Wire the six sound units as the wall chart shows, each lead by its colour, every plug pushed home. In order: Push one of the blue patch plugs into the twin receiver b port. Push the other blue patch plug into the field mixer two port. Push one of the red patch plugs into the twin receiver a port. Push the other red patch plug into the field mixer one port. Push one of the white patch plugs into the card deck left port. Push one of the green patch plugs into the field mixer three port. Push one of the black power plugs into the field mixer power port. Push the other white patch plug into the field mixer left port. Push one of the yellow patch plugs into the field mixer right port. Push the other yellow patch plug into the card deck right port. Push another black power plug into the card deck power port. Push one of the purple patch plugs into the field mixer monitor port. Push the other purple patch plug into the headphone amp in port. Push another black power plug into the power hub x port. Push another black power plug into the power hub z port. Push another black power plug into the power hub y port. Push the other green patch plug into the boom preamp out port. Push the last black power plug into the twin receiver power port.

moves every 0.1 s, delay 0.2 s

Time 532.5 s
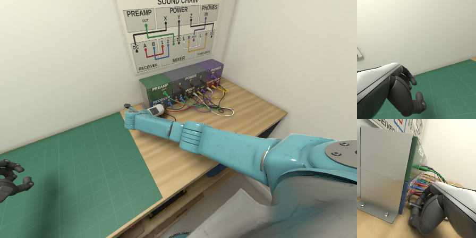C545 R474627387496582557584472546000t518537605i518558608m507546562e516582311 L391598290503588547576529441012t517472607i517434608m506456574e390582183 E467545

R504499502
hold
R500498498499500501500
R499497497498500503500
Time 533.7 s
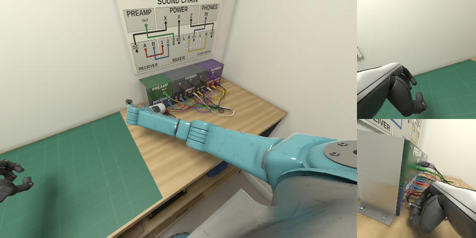C545 R475625386488584552586482547000t518537605i518558608m507546562e522584314 L391598290503588547576529441012t517472607i517434608m506456574e390582183 E467545

hold
hold
R499499501
R498498502
R498498502
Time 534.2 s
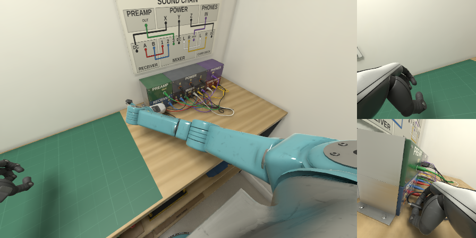C545 R475625386489585552586482548000t518537605i518558608m507546562e522583314 L391598290503588547576529441012t517472607i517434608m506456574e390582183 E467545

R498499502
R498500502
R498500502
R499500502
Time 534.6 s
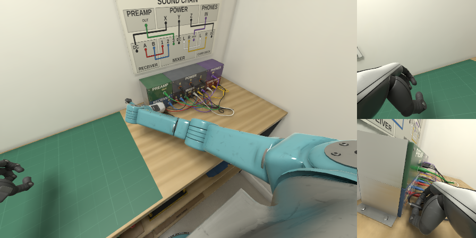C545 R474624387489585552586482548000t518537605i518558608m507546562e520582314 L391598290503588547576529441012t517472607i517434608m506456574e390582183 E467545

R499499502
R498499502
R498499502
Rt502515492i503485491m500499501
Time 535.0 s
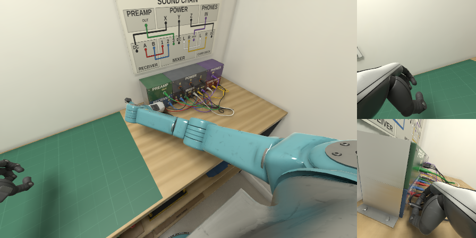C545 R473624387489585552586482547000t518537605i518558608m507546562e519582314 L391598290503588547576529441012t517472607i517434608m506456574e390582183 E467545

R498498501t503517490i504482489
Rt503520488i504480487
Rt504522485i505478484
Rt504525482i506476482
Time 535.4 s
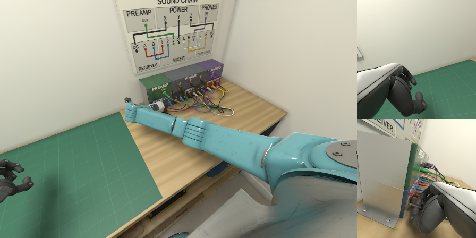C545 R473624388489585552586482547000t518537605i518558608m507545563e519581314 L391598290503588547576529441012t517472607i517434608m506456574e390582183 E467545

Rt504527480i506474480
R498499501
R497499502501501500500t505526480
R496499503501502500500t505526480
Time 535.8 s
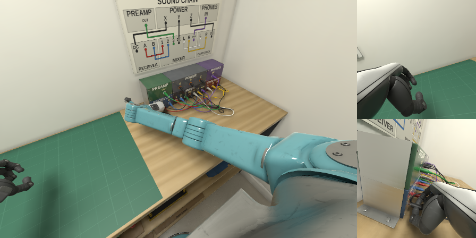C545 R473624388489585552586482547000t517538605i518558607m507545563e518581314 L391598290503588547576529441012t517472607i517434608m506456574e390582183 E467545

R496499504
R495498505500501500500
R495498505
R494498505
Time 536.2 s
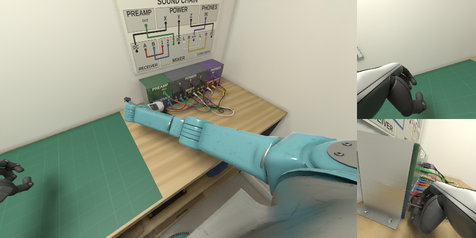C545 R473624389490585552587482545000t516538605i518558607m507545563e516579313 L391598290503588547576529441012t517472607i517434608m506456574e390582183 E467545

R494499506
R494499506
hold
hold
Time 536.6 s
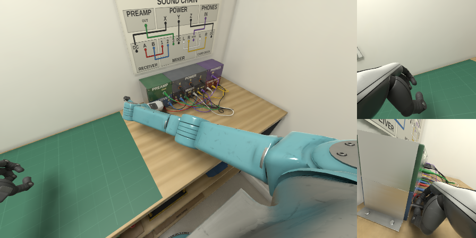C545 R472624390491585552588482544000t514539605i519558608m507545563e513577313 L391598290503588547576529441012t517472607i517434608m506456574e390582183 E467545

R498499500
R500499498
R500499498
hold
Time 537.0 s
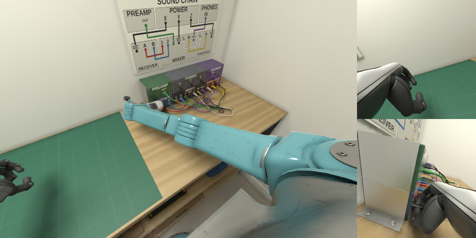C545 R472624390491584553588482544000t514539605i519558608m507545563e512577313 L391598290503588547576529441012t517472607i517434608m506456574e390582183 E467545

Rt507526480i506473479
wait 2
R500500499t506519487i505479486m500499502
Rt504507496i502490495m500499506
R501498498t503493501i500504500m500498508
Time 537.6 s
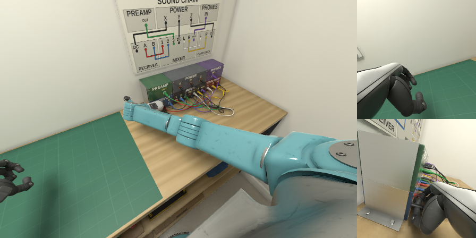C545 R472624390491585552588482545000t515539605i519558608m507545563e514578313 L391598290503588547576529441012t517472607i517434608m506456574e390582183 E467545

R502495495t502496501i500502499m500499508
R504491491t501491501i498507499m499500506
R505489488t500492501i498507499
R505489488500499500500t500495500i499505500
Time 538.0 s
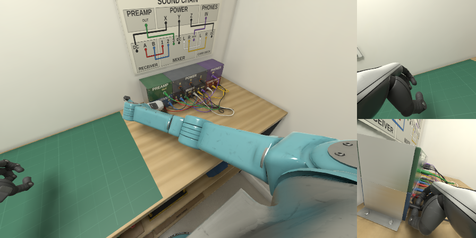C545 R473622388490585552588482545003t518534606i519561608m507543572e516579313 L391598290503588547576529441012t517472607i517434608m506456574e390582183 E467545

R502489489500497500500t500499500
R494486489501493501500i500499501
R485482488501488502500
R477479486501483503500e510500505
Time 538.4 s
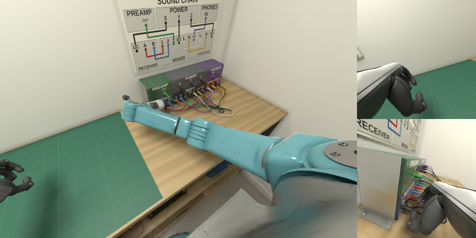C545 R473617383488584552586482548012t518528607i517567607m506543574e522583315 L391598290503588547576529441012t517472607i517434608m506456574e390582183 E467545

R472477483501480503500e510498506
R470477480501479502500
R470479479501478502500
R471481476502478502500
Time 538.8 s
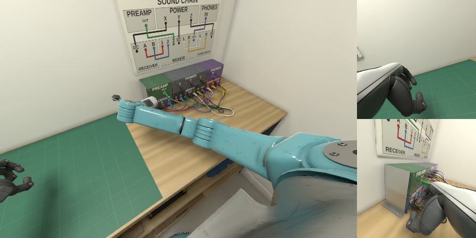C545 R462608376472583549571484568012t518528607i517566608m506543574e527584316 L391598290503588547576529441012t517472607i517434608m506456574e390582183 E467545

R472482474502478501500
R474484471502477500500e506499504
R476485469502477500500e507498504
R478487466503478500500e507499503
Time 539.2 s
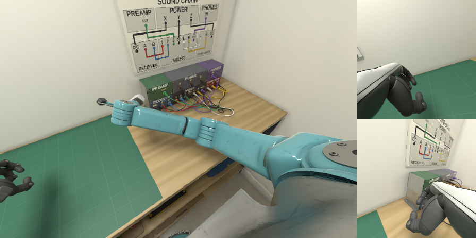C545 R451601367458581540549483585012t518528607i517566608m506543574e529584317 L391598290503588547576529441012t517472607i517434608m506456574e390582183 E467545

R480488464503478500500
R483490462502478500500
R486491460502478499500
R489493459503478499500
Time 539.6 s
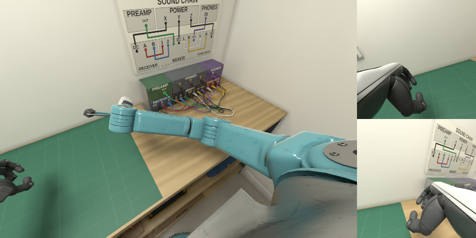C545 R439594350446580525514479597012t518528607i517566608m506543574e532584318 L391598290503588547576529441012t517472607i517434608m506456574e390582183 E467545

R491494458503478499500e508499504
R494495456503478499500e508498504
R497495456503479500500e508499503
R500496455502479500500
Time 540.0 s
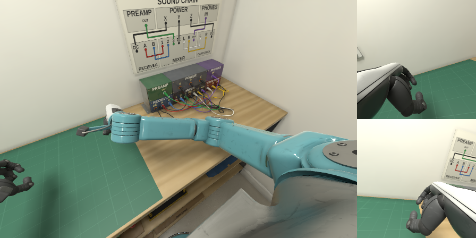C545 R435592333441580512486475596012t518528607i517566608m506543574e534584319 L391598290503588547576529441012t517472607i517434608m506456574e390582183 E467545

R503498454502479499500
R506499454503479499500
R508498454503478499500e509498504
R512499454502479500500e510496505
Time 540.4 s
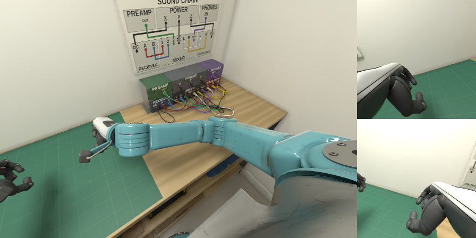C545 R435590313441580497457471586012t518528607i517566608m506543574e538584320 L391598290503588547576529441012t517472607i517434608m506456574e390582183 E467545

R514500455502480500500
R514500462501482500500
R512500471501486500500
R508502482500491500500
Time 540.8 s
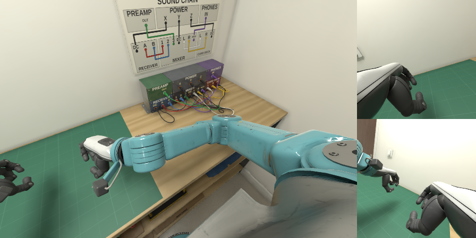C545 R440589290445581481431468564012t518528607i517566608m506543574e542584321 L391598290503588547576529441012t517472607i517434608m506456574e390582183 E467545

R505504491500495500500
R502503497
R500502499
hold
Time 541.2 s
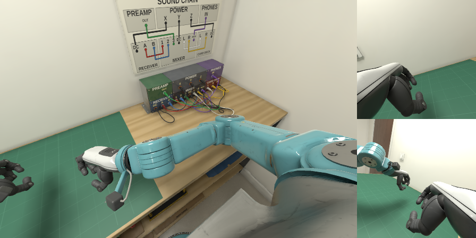C545 R443590283447581475424467556012t518528607i517566608m506543574e545584321 L391598290503588547576529441012t517472607i517434608m506456574e390582183 E467545

hold
hold
hold
hold
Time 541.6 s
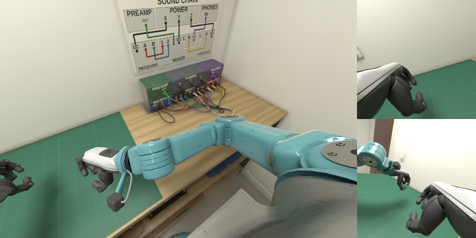C545 R443591283447581475424467556012t518528607i517566608m506543574e545585321 L391598290503588547576529441012t517472607i517434608m506456574e390582183 E467545

hold
hold
hold
hold
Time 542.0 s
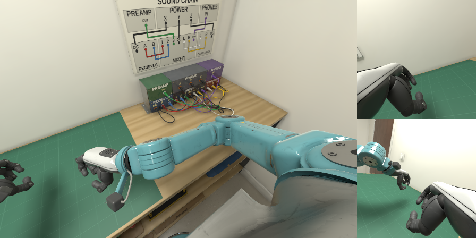C545 R443591283447581475424467556012t518528607i517566608m506543574e545585321 L391598290503588547576529441012t517472607i517434608m506456574e390582183 E467545

hold
hold
hold
hold
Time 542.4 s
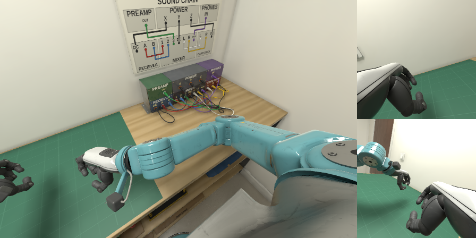C545 R443591283447581475424467556012t518528607i517566608m506543574e545584321 L391598290503588547576529441012t517472607i517434608m506456574e390582183 E467545

done
